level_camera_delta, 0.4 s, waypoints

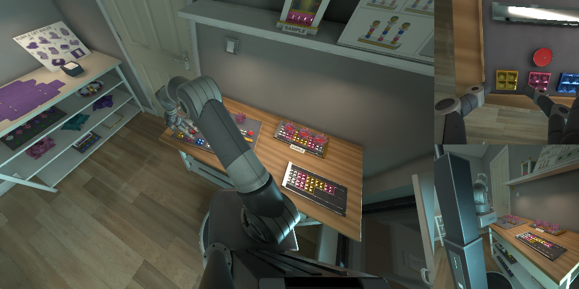R -252 760 580, 0 100 0, 93 0 -37, 57, tips 0 -41 176, 30 125 157, 0 40 178, -30 125 157. Camera 824, 0 85 53, 100 0 0

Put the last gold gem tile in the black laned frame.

R501533500500500500501t500500500i500500500m500500500
